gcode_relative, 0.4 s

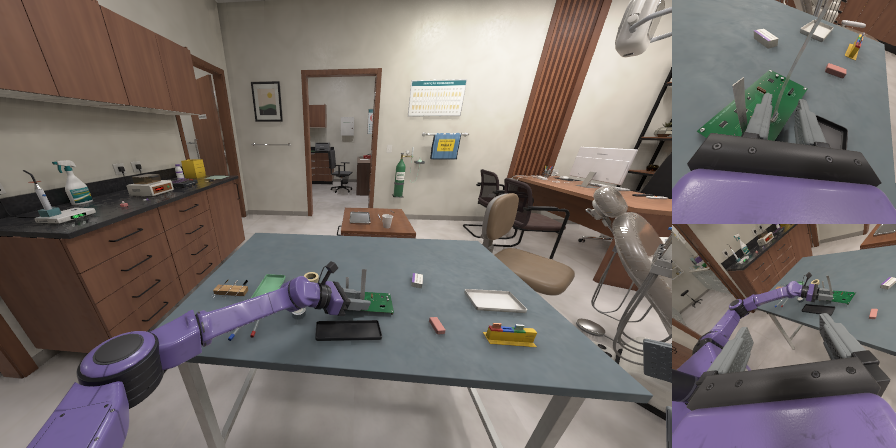R 279 -185 354, 56 78 -29, 75 -62 -21, 94. L 694 52 44, 48 -79 -37, -85 -52 0, 34. Camera 141 19 512, 91 19 -37, 20 -98 0

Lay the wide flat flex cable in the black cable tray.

T2 G91 G1 X9.7 Y2.4 Z-2.1 A0.8 B-0.9 C-11.2 S7.1
